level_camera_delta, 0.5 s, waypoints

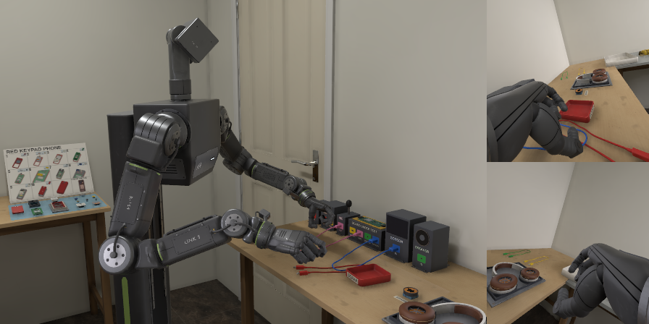R 160 419 997, 66 75 7, 62 -50 -60, 17, tips 14 18 90, 14 60 92, 6 37 62, -8 34 55, -18 33 50. L 248 498 1446, -1 82 -58, -83 31 45, 18, tips 13 -17 90, 14 -59 91, 5 -36 62, -8 -34 56, -18 -33 50. Base. Camera 623, 0 18 98, 100 2 0

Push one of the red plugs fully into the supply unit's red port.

R500500500t499499500i500500500m500500500r500499500l500500499 L482532481513561513497t501498500i500502500m500500501r500500500l501500500 B500500500
